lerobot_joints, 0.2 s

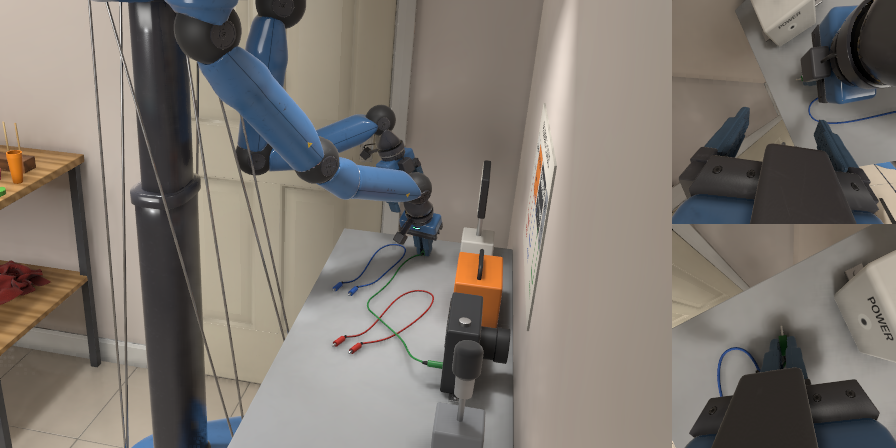R joints -50 35 39 14 -50 -31, 448 293 18, 12 44 -89, 96 -26 0, 11. L joints 23 -15 127 0 -89 -60, 391 343 135, 36 14 -92, -55 -77 -34, 94. Torso joints 800. Base. Camera 568 -1406 812, -19 90 -40, 97 22 4
{"right_j1.pos": -50.2, "right_j2.pos": 34.9, "right_j3.pos": 39.5, "right_j4.pos": 14.3, "right_j5.pos": -50.4, "right_j6.pos": -31.4, "right_grip.pos": 12, "left_j1.pos": 22.6, "left_j2.pos": -15.2, "left_j3.pos": 127.5, "left_j4.pos": 0.5, "left_j5.pos": -89.2, "left_j6.pos": -60.2, "left_grip.pos": 100, "t1.pos": 800.1, "forward.pos": 0.0, "left.pos": 0.0, "turn_left.pos": 0.0}

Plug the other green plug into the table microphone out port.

{"right_j1.pos": -50.1, "right_j2.pos": 34.6, "right_j3.pos": 40.3, "right_j4.pos": 14.3, "right_j5.pos": -50.8, "right_j6.pos": -31.3, "right_grip.pos": 0, "left_j1.pos": 22.6, "left_j2.pos": -15.2, "left_j3.pos": 127.5, "left_j4.pos": 0.5, "left_j5.pos": -89.2, "left_j6.pos": -60.2, "left_grip.pos": 100, "t1.pos": 800.1, "forward.pos": -0.2, "left.pos": 0.1, "turn_left.pos": 0.0}
